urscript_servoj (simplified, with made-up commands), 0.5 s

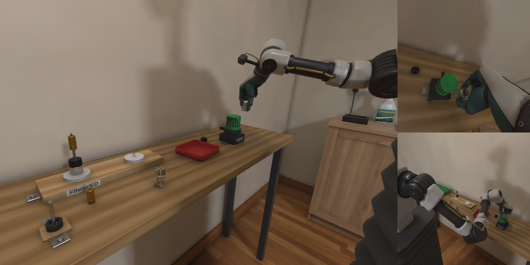R joints 3 44 99 15 -78 55, 437 -527 956, 0 0 -100, 67 -74 -1, 11, tips 15 28 124, 16 64 125, 6 45 63, -10 43 56, -22 42 51. Torso joints 438. Base. Camera 304 264 1068, 37 -88 -28, -92 -40 4
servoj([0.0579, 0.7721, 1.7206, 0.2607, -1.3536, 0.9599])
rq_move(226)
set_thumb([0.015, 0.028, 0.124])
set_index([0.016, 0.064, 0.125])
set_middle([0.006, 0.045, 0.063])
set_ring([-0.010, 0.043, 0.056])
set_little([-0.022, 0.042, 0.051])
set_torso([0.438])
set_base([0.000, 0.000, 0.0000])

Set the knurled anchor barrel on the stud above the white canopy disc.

servoj([0.4430, 0.4604, 1.3642, 0.1237, -1.2466, 0.5009])
rq_move(255)
set_thumb([0.017, 0.043, 0.120])
set_index([0.018, 0.050, 0.120])
set_ring([-0.011, 0.043, 0.056])
